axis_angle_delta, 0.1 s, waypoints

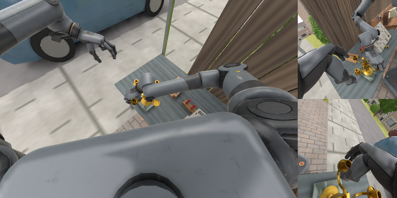R 390 36 206, 2 -4 -100, 7 100 -3, 46, tips 17 16 123, 26 78 124, 6 79 124, -13 41 67. L 553 128 447, -26 -19 -95, 0 98 -20, 67, tips 17 -5 124, 27 -88 125, 6 -88 125, -13 -41 67. Base. Head -11 66. Camera 109 -11 834, 40 -8 -91, -19 -98 0

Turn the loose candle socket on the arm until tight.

right position: 0.0 0.0 0.0; rotation: 0.02 0.12 0.99 4.0; gripper: 4.7; thumb: 0.0 0.0 0.0; index: 0.0 0.0 0.0; middle: 0.0 0.0 0.0; ring: 0.0 0.0 0.0
left position: 0.0 0.0 0.0; rotation: 0.84 0.12 -0.53 0.5; gripper: 6.7; thumb: 0.0 0.0 0.0; index: 0.0 0.0 0.0; middle: 0.0 0.0 0.0; ring: 0.0 0.0 -0.1
base: 0.0 0.0 0.0
